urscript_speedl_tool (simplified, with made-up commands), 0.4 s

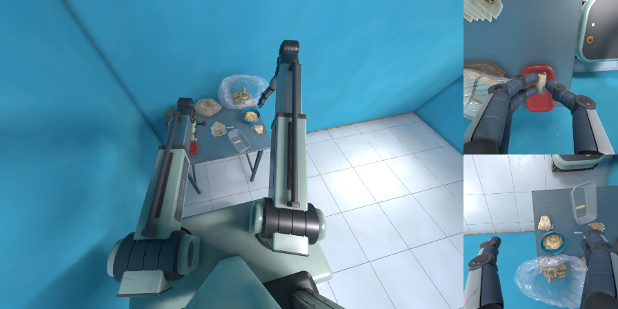R 216 547 635, 0 100 0, -97 0 -23, 126, tips 0 -75 146, 12 74 147, -12 74 147. L -219 721 533, -7 100 -1, 11 0 -99, 11, tips 0 16 146, 12 -13 147, -12 -12 147. Camera 1562, 0 86 51, 100 0 0

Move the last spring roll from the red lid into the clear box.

right: speedl(in_tool([0.000, 0.000, 0.000, 0.00, 0.00, 0.00]), a=5)
right: rq_move(0)
right: set_thumb([0.000, 0.000, 0.000])
right: set_index([0.000, 0.000, 0.000])
right: set_middle([0.000, 0.000, 0.000])
left: speedl(in_tool([0.225, 0.019, -0.014, 0.00, 0.05, -0.30]), a=5)
left: rq_move(255)
left: set_thumb([0.000, 0.000, 0.000])
left: set_index([0.000, 0.000, 0.000])
left: set_middle([0.000, 0.000, 0.000])
